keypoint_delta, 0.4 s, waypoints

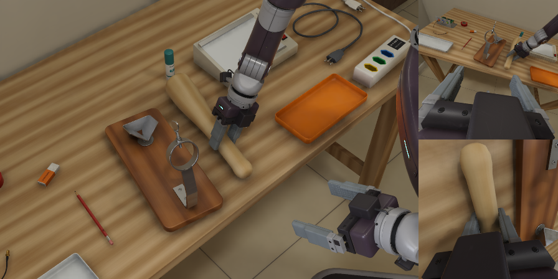R 25 1055 926, -32 92 -23, -78 -39 -49, 40. L 177 793 548, -67 44 59, 65 -3 76, 94. Camera 1083, -1 75 66, 100 1 0

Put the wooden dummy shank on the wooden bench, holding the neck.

R500500500509503506491495495 L500500500500500500500500500
